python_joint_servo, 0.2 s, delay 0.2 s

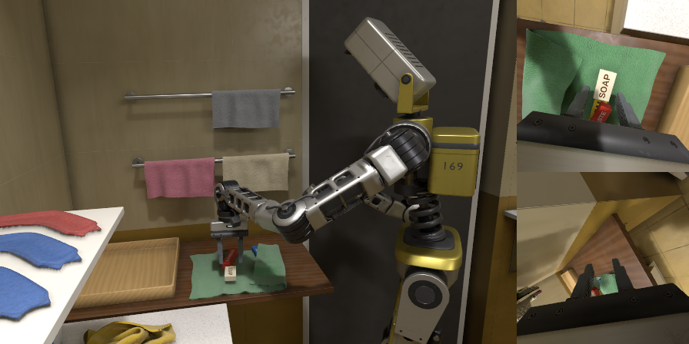R joints -6 5 -23 129 -8 -77 -75, 413 -110 94, 69 11 -71, -70 -11 -70, 34. L joints 53 29 -52 73 50 -102 -31, 513 245 66, -6 12 -99, 87 49 1, 47. Torso joints 487. Base. Camera -9 1129 571, 42 -88 -23, -91 -42 -3
right.servo_j([-0.112, 0.096, -0.405, 2.246, -0.147, -1.349, -1.318])
right.gripper.move(0.034)
left.servo_j([0.919, 0.504, -0.900, 1.266, 0.866, -1.781, -0.532])
left.gripper.move(0.047)
torso.move(0.487)
base.move(0.000, 0.000, 0.000)

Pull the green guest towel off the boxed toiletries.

right.servo_j([-0.113, 0.096, -0.405, 2.245, -0.147, -1.346, -1.317])
left.servo_j([0.816, 0.586, -0.811, 1.526, 0.945, -1.749, -0.327])
left.gripper.move(0.053)
